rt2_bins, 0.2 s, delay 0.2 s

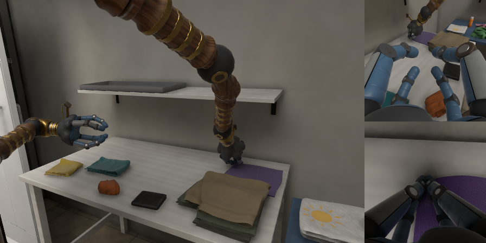R 937 -325 28, 65 -6 -76, -55 -73 -41, 1, tips 0 -8 183, 9 1 183, 3 13 183, -12 0 181. L 506 142 249, 49 -86 -13, -57 -43 70, 44, tips 0 32 179, 32 0 179, 0 -32 179, -32 0 179. Base. Camera -216 -629 545, 85 45 -25, 46 -89 -3

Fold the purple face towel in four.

0 123 137 137 126 127 134 255 128 128 128 128 128 128 128 128 128 128 128 128 128 128 128 128 128 128 197 128 128 128 128 128 128 128 128 128 128 128 128 128 128 128
